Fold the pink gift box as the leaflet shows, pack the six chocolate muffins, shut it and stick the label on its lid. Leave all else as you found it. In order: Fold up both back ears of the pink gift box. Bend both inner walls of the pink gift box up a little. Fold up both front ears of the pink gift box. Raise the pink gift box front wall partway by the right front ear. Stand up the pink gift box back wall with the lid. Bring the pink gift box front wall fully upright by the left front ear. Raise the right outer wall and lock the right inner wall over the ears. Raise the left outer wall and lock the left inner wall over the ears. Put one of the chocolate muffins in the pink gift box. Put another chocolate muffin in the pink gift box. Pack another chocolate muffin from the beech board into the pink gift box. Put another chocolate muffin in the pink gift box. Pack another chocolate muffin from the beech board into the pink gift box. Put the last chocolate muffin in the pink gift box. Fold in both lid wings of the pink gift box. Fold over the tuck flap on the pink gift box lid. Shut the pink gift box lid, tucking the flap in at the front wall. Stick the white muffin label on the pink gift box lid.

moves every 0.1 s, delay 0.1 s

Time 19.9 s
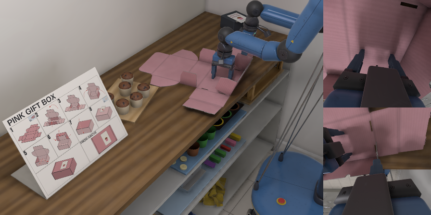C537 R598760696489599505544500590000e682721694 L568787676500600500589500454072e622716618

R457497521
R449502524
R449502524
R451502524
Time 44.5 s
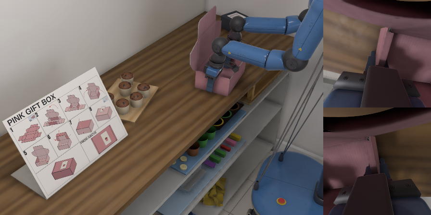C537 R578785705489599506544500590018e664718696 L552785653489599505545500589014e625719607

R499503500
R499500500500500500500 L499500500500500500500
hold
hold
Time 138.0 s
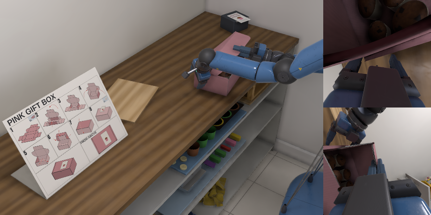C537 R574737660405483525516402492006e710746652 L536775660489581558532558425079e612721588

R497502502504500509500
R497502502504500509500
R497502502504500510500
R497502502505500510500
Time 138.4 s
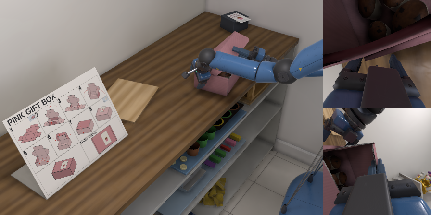C537 R573738660408468523529405485006e706745652 L536775660489581558532558425079e612721588

R497502502504500509500
R497502501504500509524
R498501500503500507500
R499500500
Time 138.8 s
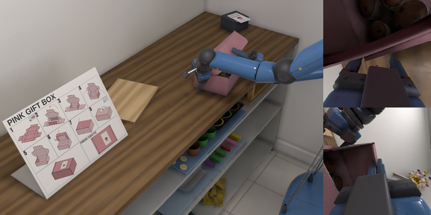C537 R573739661412457521539410480007e702745652 L536775660489581558532558425079e613721588

hold
hold
hold
R501500500500500500520
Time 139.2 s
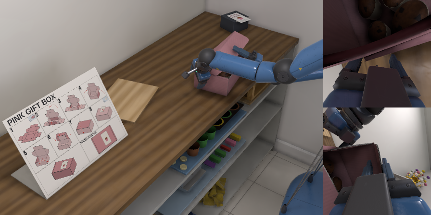C537 R573739661413455521541411479031e701745652 L536775660489581558532558425079e612721588

R514504493498500495500
R530508486495500490540
R527502488494501488537
R512492494494503489500
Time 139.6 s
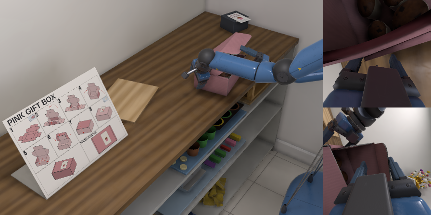C537 R581741657408468524529405485079e713746652 L536776660489581558532558425078e612721588

R502488497495503490500
R499489498495503489500
R499488499495503489500
R499486499495504489500
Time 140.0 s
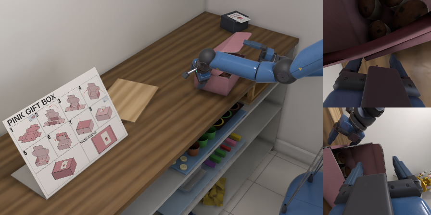C537 R582736656406483530515402491088e716746652 L536776660489581558532558425078e613721588

R499484499494505488500
R498483499493504486500
R497483498493504485500
R496480499493505484500
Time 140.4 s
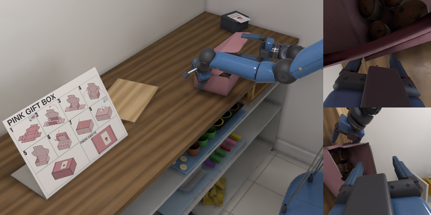C537 R581728655407507537493400502088e710746651 L536775660489581558532558425078e613721588

R495474499491507479500
R493470499488507473500
R489475502485505468500
R486483505485502468500
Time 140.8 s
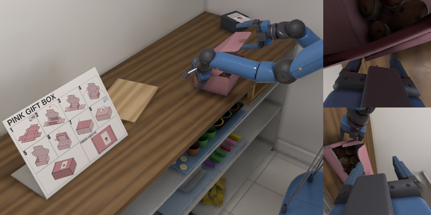C537 R577716656421547540458412522088e684739645 L536775660489581558532558425078e613721588

R491491504490500479500
R498497503
hold
hold
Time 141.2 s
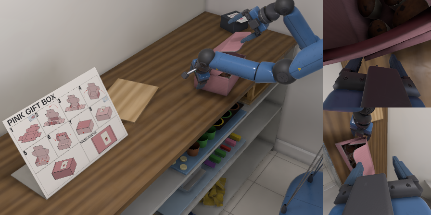C537 R575714657431564534443423529088e671733645 L536776660489581558532558425078e612721588

hold
hold
R502511499 L500500500
R504521500501500501500 L501500501
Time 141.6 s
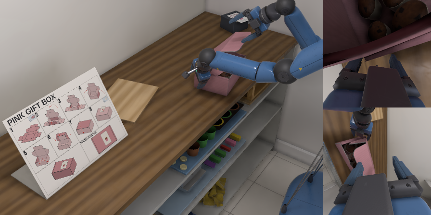C537 R575715657431564535443423529088e671733645 L536775660489581558532558425078e613721588

R499521503500500500500
R493517505499500498500 L502499501
R490516505497500495500
R489519505496500492500
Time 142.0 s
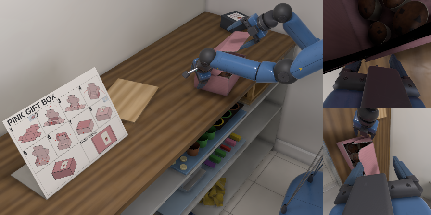C537 R574724658433566534441425530088e675735646 L537775660489581558532558425079e613721588

R488526505495500489500
R488532506494500487500
R485535507490499480500
R484535507486499472500
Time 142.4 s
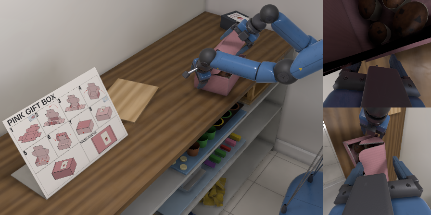C537 R569736660447580527429440536088e669732648 L537775660489581558532558425079e613721588

R487527507487500472500
R490519505489500476500
R491516504489500479500
R494512503491500484500
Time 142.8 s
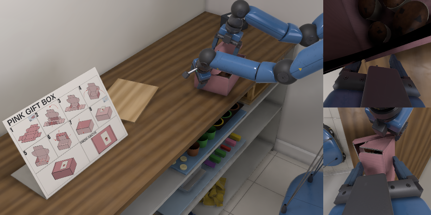C537 R564747663483598509412481544088e651717654 L537776660489581558532558425079e613721588

R498505502496500492500
hold
hold
R503509500500500500500
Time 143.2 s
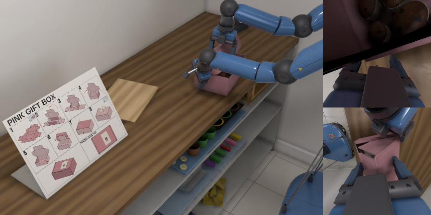C537 R563749663494600503411494545088e644708657 L537775660489581558532558425079e613721588

R505518499
R506525498503500506500
R507525497506500512500
R506521497505500509500
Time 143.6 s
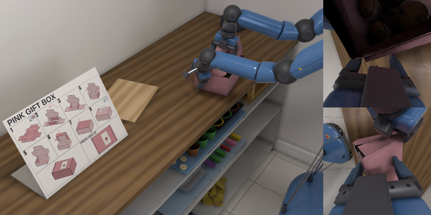C537 R565757663485599507412483545088e651717655 L537775660489581558532558425078e613721588

R504516498501500502506
R506513497498500495500
R509512496495499490500
R509510496494499488500
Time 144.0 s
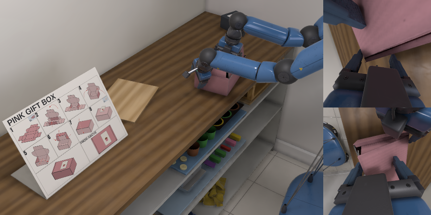C537 R567761661486599507412484545094e654719655 L537775660489581558532558425078e613721588

R508509496494500488500
R507510497495500489500
R506511497496500490500
R505508498
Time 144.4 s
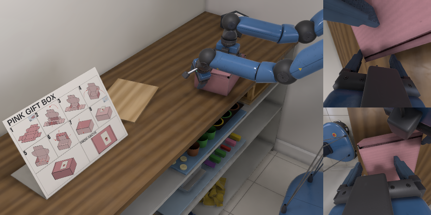C537 R569765660502600499411502545094e647712656 L537775660489581558532558425078e613721588

hold
R503504499499500498500
hold
hold
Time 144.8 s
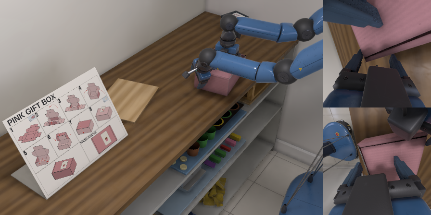C537 R569765660503600498411504545094e647712657 L537775660489581558532558425078e613721588

R508487512499501500460 L496480499
R514473528500503503460 L493463499
R519478546502506508460 L495465499
R523493557503508510500 L500477500499500500460
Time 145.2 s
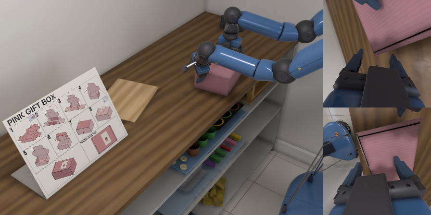C537 R574758671497600499413498550092e653718661 L535764660489581558532558425078e612720588

R524501563505509513460 L503484503499501500460
R522501564507511515460 L505487506499501501460
R522501564509512517465 L508491508499501501500
R522500564512512519500 L511494510499502501460
